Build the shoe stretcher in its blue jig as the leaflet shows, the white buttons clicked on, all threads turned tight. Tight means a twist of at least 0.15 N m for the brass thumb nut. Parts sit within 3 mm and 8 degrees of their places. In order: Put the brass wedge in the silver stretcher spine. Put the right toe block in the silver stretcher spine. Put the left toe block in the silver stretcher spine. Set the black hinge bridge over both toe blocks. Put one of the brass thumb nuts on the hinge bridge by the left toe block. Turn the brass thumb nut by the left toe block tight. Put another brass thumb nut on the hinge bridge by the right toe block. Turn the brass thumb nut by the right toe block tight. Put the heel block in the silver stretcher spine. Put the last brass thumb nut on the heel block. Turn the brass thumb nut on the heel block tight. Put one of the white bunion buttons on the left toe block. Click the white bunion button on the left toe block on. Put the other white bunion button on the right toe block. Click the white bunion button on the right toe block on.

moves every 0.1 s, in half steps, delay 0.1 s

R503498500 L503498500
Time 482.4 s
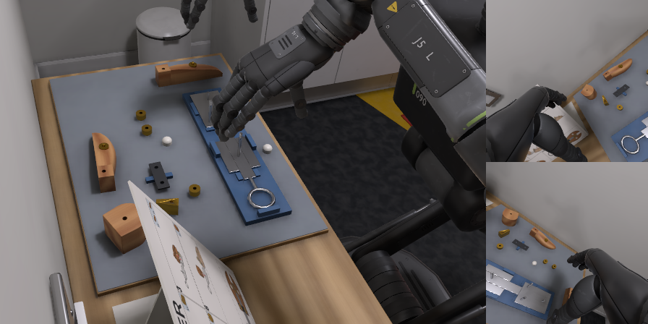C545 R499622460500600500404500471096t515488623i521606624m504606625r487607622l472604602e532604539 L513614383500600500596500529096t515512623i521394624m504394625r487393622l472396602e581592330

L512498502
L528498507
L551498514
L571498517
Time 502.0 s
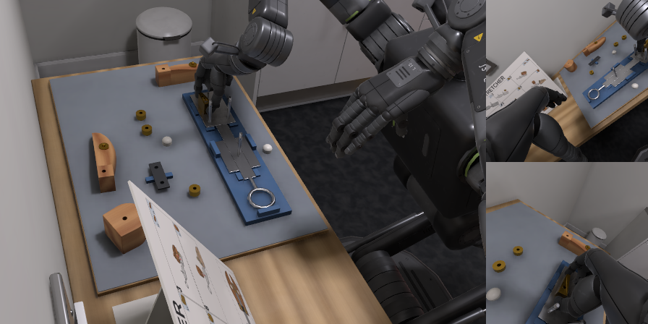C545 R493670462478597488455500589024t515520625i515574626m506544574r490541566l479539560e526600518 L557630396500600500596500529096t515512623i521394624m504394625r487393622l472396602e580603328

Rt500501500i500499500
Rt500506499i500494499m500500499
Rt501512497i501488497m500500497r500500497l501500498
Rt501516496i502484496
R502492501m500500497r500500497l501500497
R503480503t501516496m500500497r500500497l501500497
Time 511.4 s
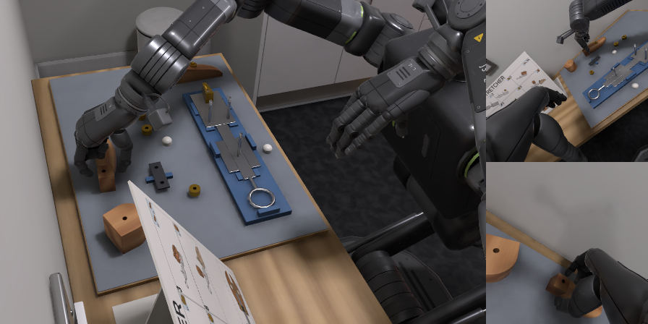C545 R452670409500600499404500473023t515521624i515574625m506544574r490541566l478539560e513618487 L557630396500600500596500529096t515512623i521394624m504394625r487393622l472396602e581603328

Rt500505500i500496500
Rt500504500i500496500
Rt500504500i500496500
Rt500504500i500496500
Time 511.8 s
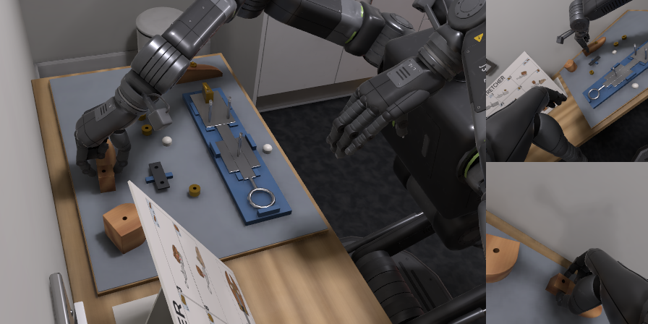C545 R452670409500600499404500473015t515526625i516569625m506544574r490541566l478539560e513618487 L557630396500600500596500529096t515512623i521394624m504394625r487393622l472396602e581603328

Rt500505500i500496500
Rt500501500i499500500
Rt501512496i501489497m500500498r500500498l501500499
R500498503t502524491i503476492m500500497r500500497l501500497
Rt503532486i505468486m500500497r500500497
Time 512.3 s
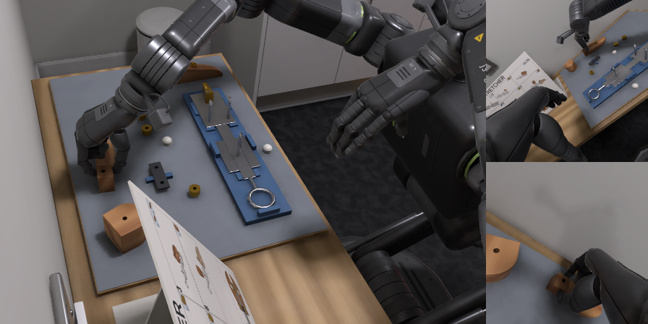C545 R452670409500600499404500473011t515529624i515567625m506544574r490541566l479539560e513618487 L557630396500600500596500529096t515512623i521394624m504394625r487393622l472396602e581603328

R505490507m500500497r500500497l501500497
R512478510t503531487i505468486m500500497r500500497
R526466522502500501500m500500497r500500497l501501498e512470523
R546460535503498503500m500500497r500500497l500500498
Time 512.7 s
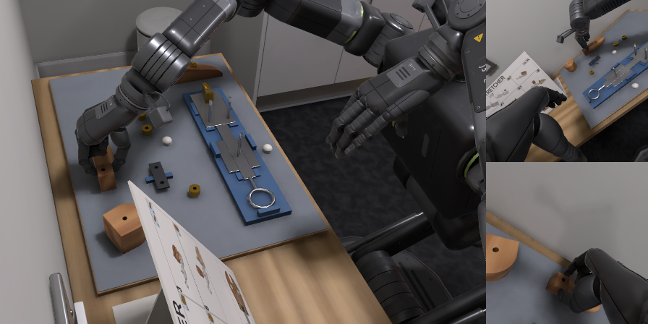C545 R452669410500600499404500473009t514531624i518566625m506544570r490540562l479539556e513617488 L557630396500600500596500529096t515512623i521394624m504394625r487393622l472396602e581603328

R566458555504498501500
R582460570506498499500t506531487m500500497r500501497l500500498
R590458577507498501500
R594458580507498501500t507531487m500500497e538462586
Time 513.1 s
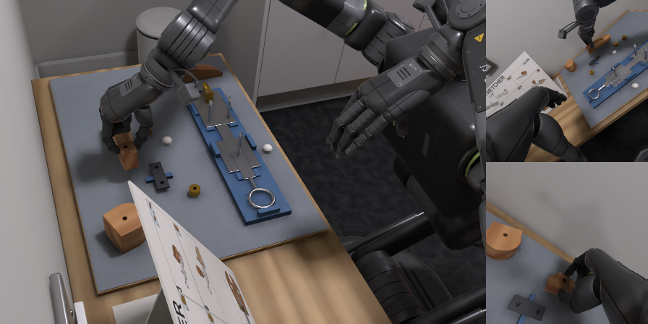C545 R463662418499600502404499472009t513531624i518566625m506544566r491541559l479539553e516610499 L557630396500600500596500529096t515512623i521394624m504394625r487393622l472396602e581603328

R596456579507498501500m500501498r499501498l500501499e544464585
R596458579507498501500e546470582
R596456579507498501500e546478579
R596458579507498501500m500500499r500501499l500501499e549482579
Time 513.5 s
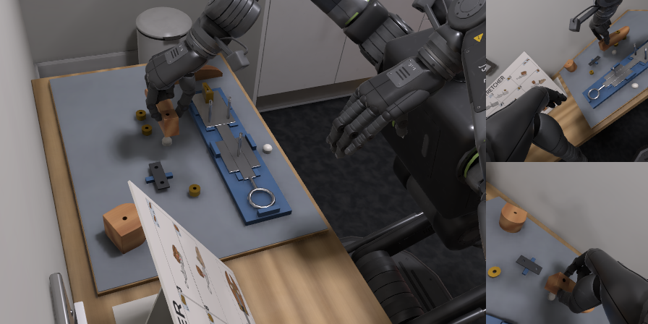C545 R480654434497600505404499470009t515531624i517566625m506545563r490542556l479540552e524603516 L557630396500600500596500529096t515512623i521394624m504394625r487393622l472396602e580603328

R593460576507498501500e548488573
R585464570507498498500
R574474561507498498500e530514555
R562484551506498499500e520522545
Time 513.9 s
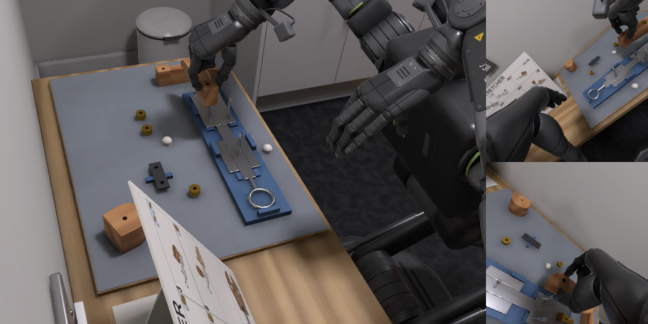C545 R497647448496600509405499469010t516531624i517566625m506545562r490543556l478541551e533601530 L557630396500600500596500529096t515512623i521394624m504394625r487393622l472396602e581603328

R548500537
R528514520
R512518507
R504512501
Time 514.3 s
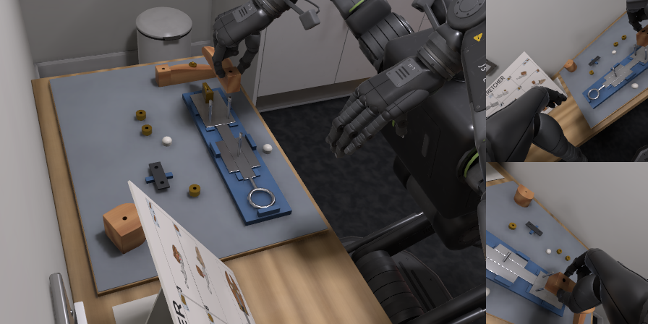C545 R506647456495599511405499468010t516531624i517566625m506545562r490543556l478541551e536604538 L557630396500600500596500529096t515512623i521394624m504394625r487393622l472396602e580604328

hold
R501498498503500500500
hold
Rt506531486l500501500
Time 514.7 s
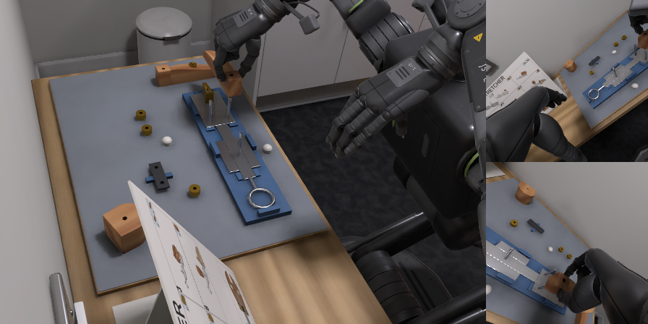C545 R506649456496599512405500468010t516531624i517566625m506545562r490543556l478541551e535605538 L557630396500600500596500529096t515512623i521394624m504394625r487393622l472396602e580604328

hold
hold
hold
hold
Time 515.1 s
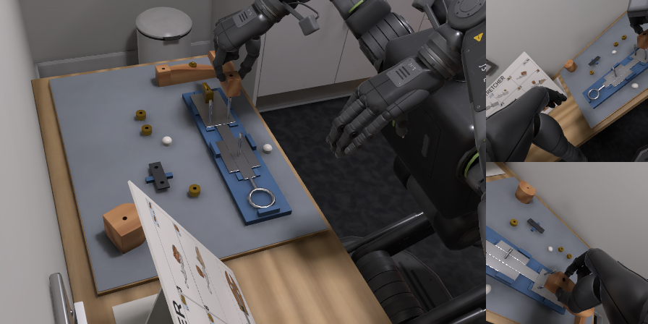C545 R506649456496599512405500468009t518531624i517566625m506545562r490543556l478542551e535605537 L557630396500600500596500529096t515512623i521394624m504394625r487393622l472396602e580604328

hold
R503500500500496503500
R504502501502492504500t501531487i504468485
R504506501503490505500
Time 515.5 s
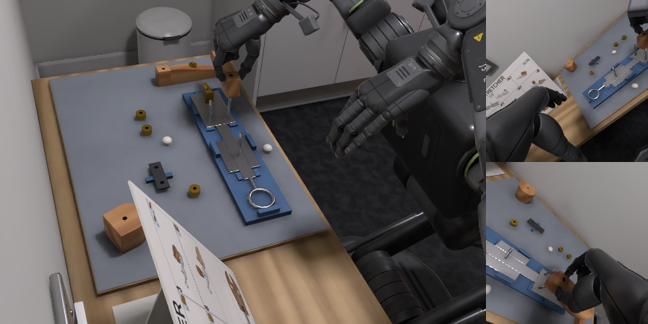C545 R506649456496599512405500468009t519531624i517566625m506545562r490543556l478542551e535605538 L557630396500600500596500529096t515512623i521394624m504394625r487393622l472396602e580604328

R506508502505490504500
R504510501
R502508501
hold
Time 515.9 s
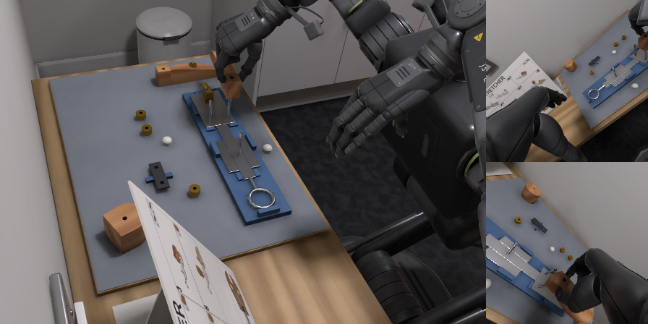C545 R506651457492599514407498462009t519531624i515565625m506545562r490543556l478542551e535606539 L557630396500600500596500529096t515512623i521394624m504394625r487393622l472396602e580604328

hold
R503498500
Rt500531487
hold
R503498500502496501500
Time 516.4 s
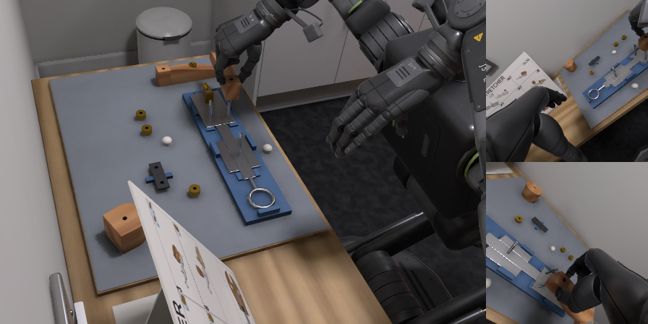C545 R506652457492599514407498462009t519531624i515565625m506545562r490543556l478542551e535607539 L557630396500600500596500529096t515512623i521394624m504394625r487393622l472396602e580604328

R503498500501492498500
R503498500501488498500t499531487
R503498500501488498500
R503498500501490498500
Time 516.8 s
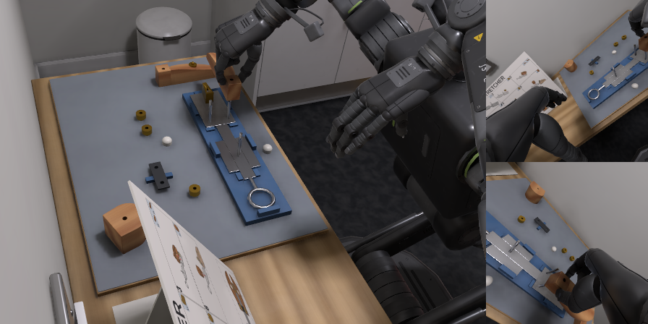C545 R506652457492599514409499458009t518531624i515565625m506545562r490543556l478542551e535607539 L557630396500600500596500529096t515512623i521394624m504394625r487393622l472396602e580604328

hold
hold
hold
R501496498500508500500
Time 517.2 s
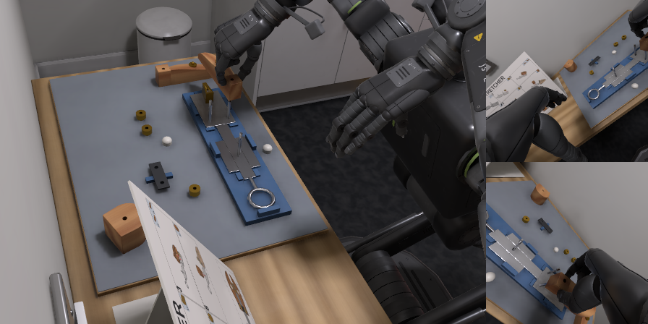C545 R506652457493599514411500454010t515531624i515565625m506545562r490543556l478542551e535608540 L557630396500600500596500529096t515512623i521394624m504394625r487393622l472396602e580604328

R501494498497514500500
R500496497497518500500
R500496497497516500500
R501498498498510499500
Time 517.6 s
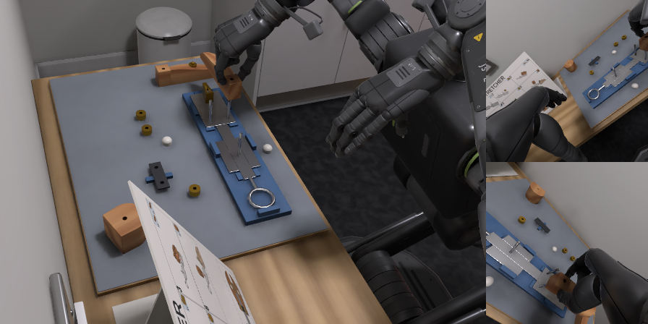C545 R506651456494599514408500460010t515531624i515565625m506545562r490543556l478542551e535607539 L557630396500600500596500529096t515512623i521394624m504394625r487393622l472396602e580604328

hold
hold
hold
R503498500500502500500
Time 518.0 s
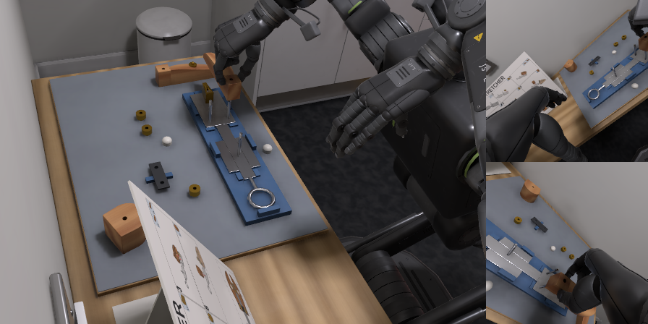C545 R506652456495599513406500465010t515531624i515565625m506545562r490543556l478542551e535607538 L557630396500600500596500529096t515512623i521394624m504394625r487393622l472396602e580604328

R503498500499504502500
R504502501499504502500
R504506501e503496500
R503510500
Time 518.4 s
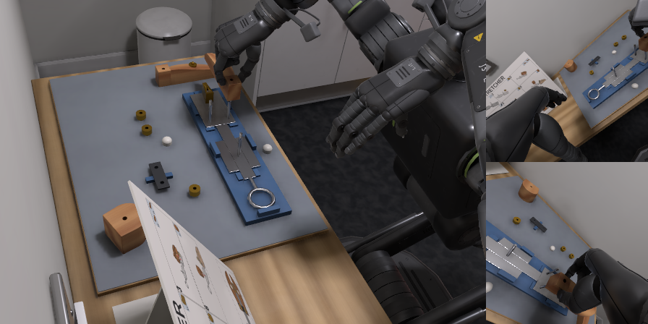C545 R506652456495599512406499466010t515531624i515565625m506545562r490543556l478542551e534607538 L557630396500600500596500529096t515512623i521394624m504394625r487393622l472396602e580604328

R501510498
R503512500
R503512500
R503510500
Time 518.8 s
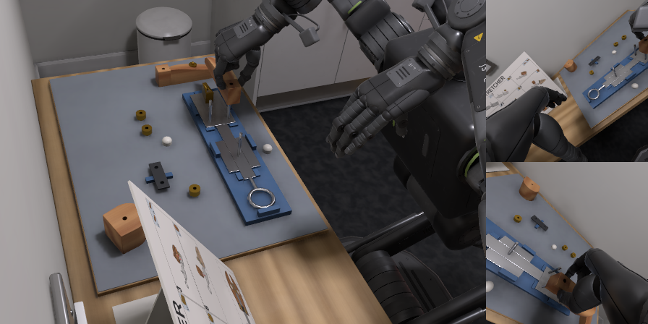C545 R506655456495599512406499467010t515531624i515565625m506545562r490543556l478542551e534607538 L557630396500600500596500529096t515512623i521394624m504394625r487393622l472396602e580603328

R503510500
R503510500
R503510500
R503510500
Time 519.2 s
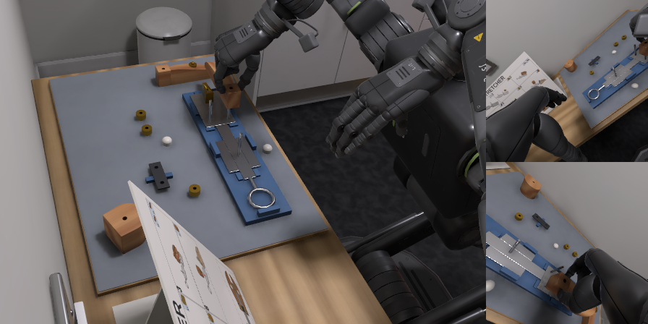C545 R506657456495599512406499466010t515531624i515565625m506545562r490543556l478542551e534608538 L557630396500600500596500529096t515512623i521394624m504394625r487393622l472396602e580603328

R503510500
R503512500
R503510500
R502510501
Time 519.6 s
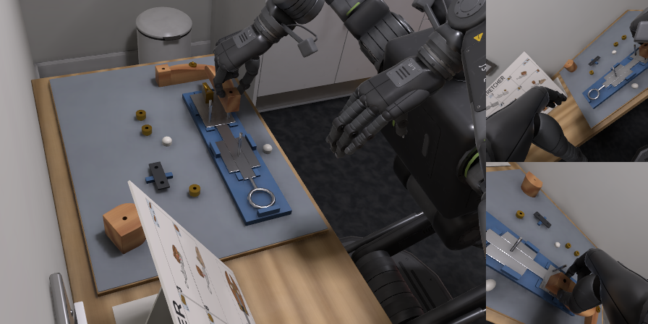C545 R507660456495599512406499466010t515531624i515565625m506545562r490543556l478542551e533609538 L557630396500600500596500529096t515512623i521394624m504394625r487393622l472396602e580603328

R502510501
R503512500
R501512498500502500500
R501512498
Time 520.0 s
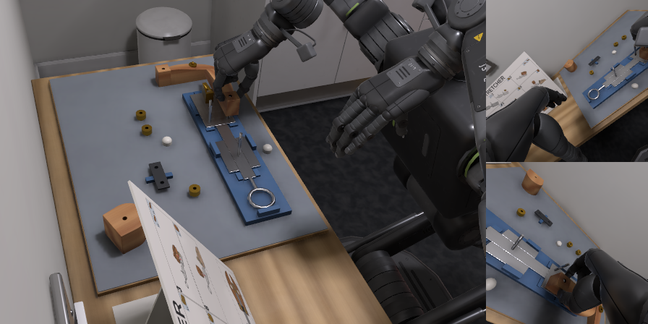C545 R506662456495599512406499467010t515531624i515565625m506545562r490543556l478542551e533610538 L557630396500600500596500529096t515512623i521394624m504394625r487393622l472396602e580603328

R503510500
R503510500500500500500
R503510500
R502510501
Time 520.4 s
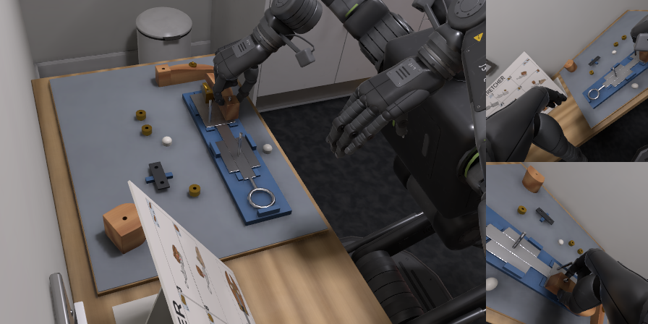C545 R506665456495599512406499467010t515531624i515565625m506545562r490543556l478542551e532610538 L557630396500600500596500529096t515512623i521394624m504394625r487393622l472396602e580603328

R502506501
R503502500
hold
hold
hold
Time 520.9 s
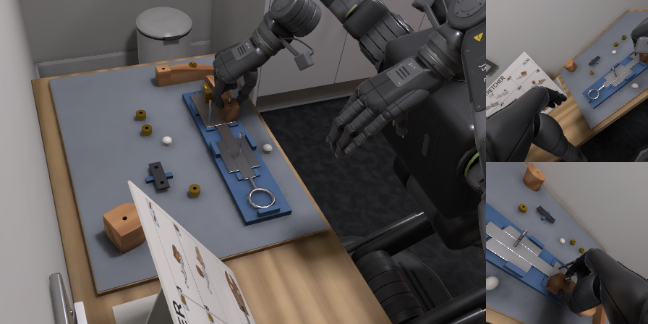C545 R506666456495599512405499467010t514531624i515565625m506545562r490543556l478542551e531611538 L557630396500600500596500529096t515512623i521394624m504394625r487393622l472396602e580603328

hold
R503498500500498500500
R502498501500496500500
R502498501500496500500
R501498498500496500500
R501498498
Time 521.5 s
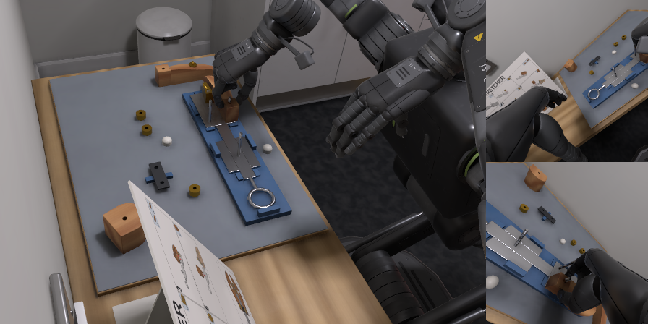C545 R506666456495599512406500466010t514531624i515565625m506545562r490543556l478542551e531612538 L557630396500600500596500529096t515512623i521394624m504394625r487393622l472396602e580603328

hold
hold
Rt502521493i504478492
Rt500505499i501495499
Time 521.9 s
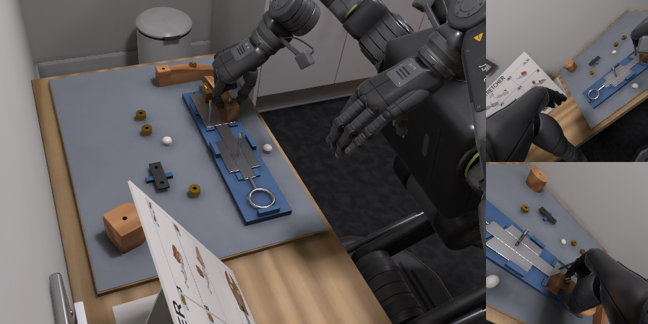C545 R506666456495599512406500465010t514531624i515565625m506545562r490543556l478542551e531612539 L557630396500600500596500529096t515512623i521394624m504394625r487393622l472396602e580603328

Rt500499500i500501500
Rt500499500i500501500
R503494500t500499500i500502500
R503488500t500499500e506490499
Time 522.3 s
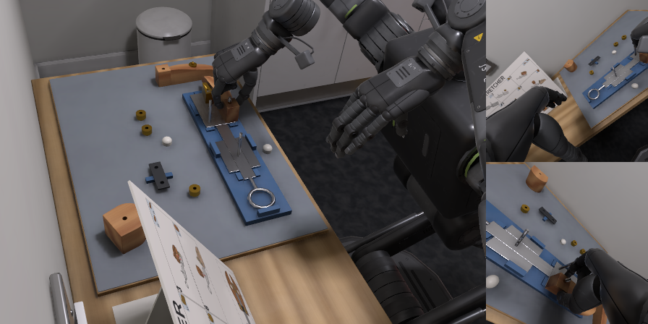C545 R506666456495599512406500465013t514528624i515568625m506545562r490543556l478542551e531612539 L557630396500600500596500529096t515512623i521394624m504394625r487393622l472396602e580603328

R503480500i500501500
R503476500
R503476500t500499500i500499500m500500501r500500501
R502478501t501497500m500499505r500497503l500499501
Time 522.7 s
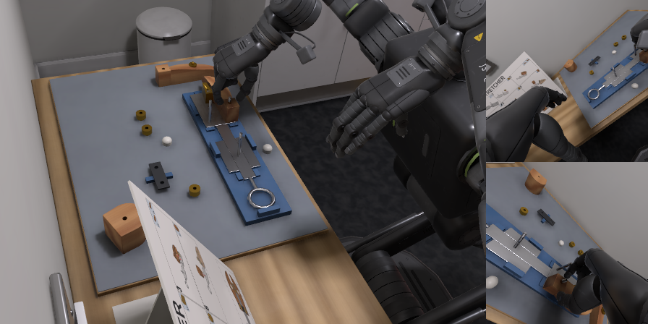C545 R507663456495599512406500465015t514527624i515569625m506545562r490543556l478542551e532610539 L557630396500600500596500529096t515512623i521394624m504394625r487393622l472396602e580603328

R502484501t501498500m500498507r500498506l501498505
Rm500499507r500499504l500498504
Rm500498504r500500506l501499505
Rm500500502l501499504
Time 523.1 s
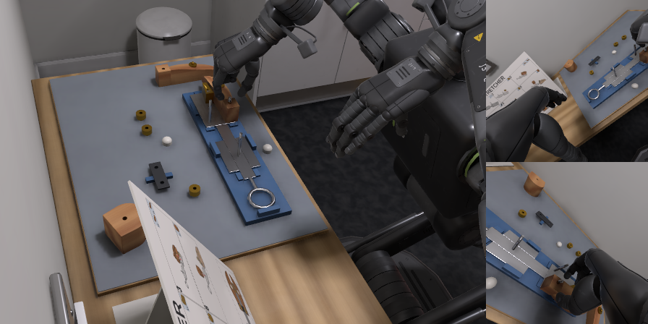C545 R507661456495599512406500465015t515525624i515568625m506543570r490541561l478540555e533609539 L557630396500600500596500529096t515512623i521394624m504394625r487393622l472396602e580603328

Rm500500502r500500504l501499504
R499492502500504500500t500494500i500506500l500500502
R495482506500510500500t500492500i500508500m500500502l500500501
R483478514497524500500t500494500m500501502
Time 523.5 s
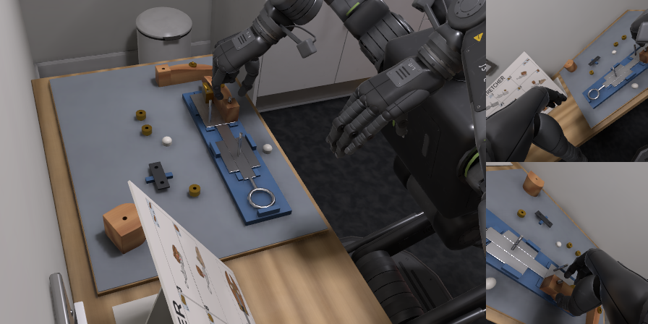C545 R506660456495599512406500466020t515522624i515571625m507542572r490540566l479539559e533609539 L557630396500600500596500529096t515512623i521394624m504394625r487393622l472396602e580603328

R469484529497540500500
R453494544496560499500e499492492
R440502557493576499500e498492490
R434504562492586501500
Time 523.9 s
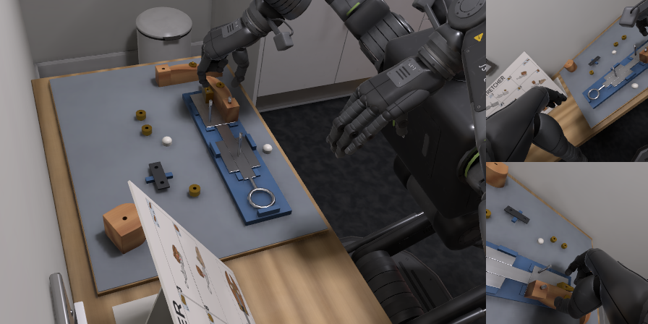C545 R499658462499599510400500495027t515518624i515576625m507543574r490540566l479539559e533608538 L557630396500600500596500529096t515512623i521394624m504394625r487393622l472396602e580603328

R431504565493590502500
R431506565495592503500
R431506565495590503500e482498475
R436506562496584505500e482498472
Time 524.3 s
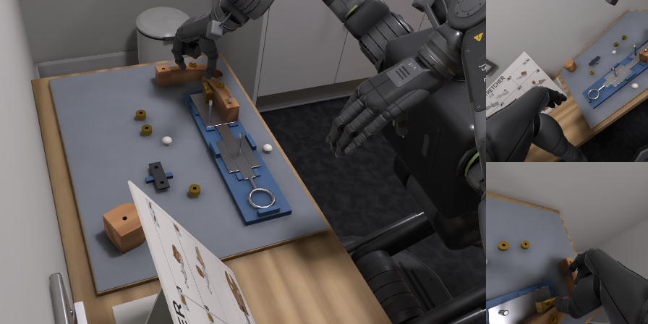C545 R486659474503600504414500551027t515518624i515576625m507543574r490540566l479539559e531608535 L557630396500600500596500529096t515512623i521394624m504394625r487393622l472396602e580603328

R443504554496576505500e482498472
R452504546499566504500
R461504538499554504500
R473508530500540503500
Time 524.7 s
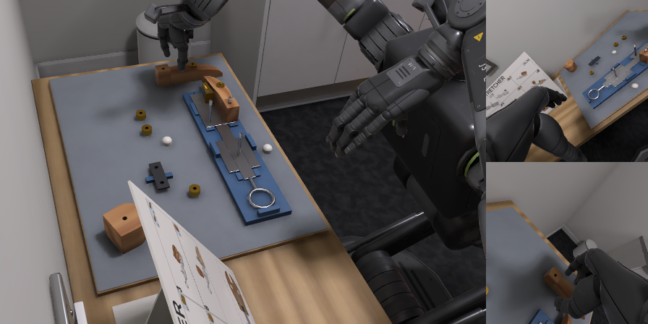C545 R475660484502600501448501585027t515518624i515576625m507543574r490540566l479539559e528608531 L557630396500600500596500529096t515512623i521394624m504394625r487393622l472396602e581603328

R482514519500526503500
R491514511500514503500
hold
hold
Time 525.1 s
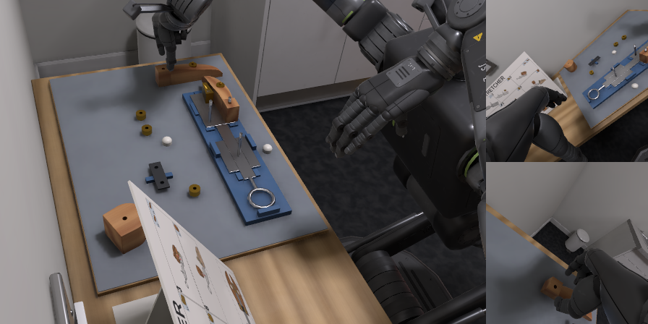C545 R471663487500600500462500592027t515518624i515576625m507543574r490540566l479539559e526610528 L557630396500600500596500529096t515512623i521394624m504394625r487393622l472396602e580603328

R503498500500500500500
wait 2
R503506497
R504516498
R504524498
